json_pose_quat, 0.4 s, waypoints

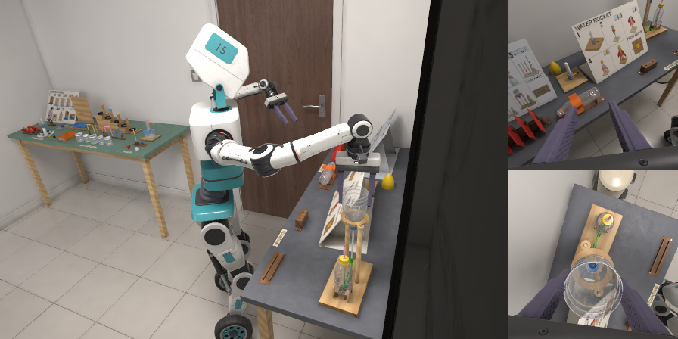R 479 -553 334, -1 1 -100, -93 37 1, 79. L 429 287 317, 41 -65 -64, -85 -53 0, 54. Base. Camera 111 -1482 987, 5 88 -47, 99 -10 -9
{"right": {"position": [0.479, -0.553, 0.334], "rotation": [0.001, 0.560, -0.829, -0.005], "gripper": 0.079}, "left": {"position": [0.429, 0.287, 0.317], "rotation": [0.205, 0.794, -0.437, 0.371], "gripper": 0.054}, "base": [0.000, 0.000, 0.000]}

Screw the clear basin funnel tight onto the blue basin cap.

{"right": {"position": [0.479, -0.554, 0.334], "gripper": 0.096}, "left": {"position": [0.429, 0.286, 0.317]}}
